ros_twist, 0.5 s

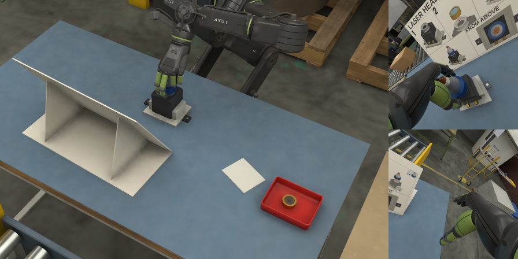R 581 -178 1192, 0 0 -100, 100 0 0, 96, tips 15 -12 123, 21 106 124, 4 106 125, -13 107 122, -28 104 102. L 388 246 976, 0 -1 -100, -94 -34 0, 63, tips 15 -8 124, 24 -86 125, 6 -86 126, -10 -40 66, -22 -39 60. Base. Camera 1202 1122 2069, -50 -46 -73, -70 71 2

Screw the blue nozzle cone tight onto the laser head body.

right_twist: {linear: {x: 0.001, y: -0.001, z: -0.001}, angular: {x: 0.00, y: 0.00, z: 0.00}}
right_gripper: {position: 0.096}
right_thumb: {thumb_x: 0.000, thumb_y: 0.000, thumb_z: 0.000}
right_index: {index_x: 0.000, index_y: 0.000, index_z: 0.000}
right_middle: {middle_x: 0.000, middle_y: 0.000, middle_z: 0.000}
right_ring: {ring_x: 0.000, ring_y: 0.000, ring_z: 0.000}
right_little: {little_x: 0.000, little_y: 0.000, little_z: 0.000}
left_twist: {linear: {x: -0.005, y: -0.005, z: 0.000}, angular: {x: 0.00, y: -0.01, z: 2.00}}
left_gripper: {position: 0.063}
left_thumb: {thumb_x: 0.000, thumb_y: 0.000, thumb_z: 0.000}
left_index: {index_x: 0.000, index_y: 0.000, index_z: 0.000}
left_middle: {middle_x: 0.000, middle_y: 0.000, middle_z: 0.000}
left_ring: {ring_x: 0.000, ring_y: 0.000, ring_z: 0.000}
left_little: {little_x: 0.000, little_y: 0.000, little_z: 0.000}
cmd_vel: {linear: {x: 0.000, y: 0.000}, angular: {z: 0.000}}
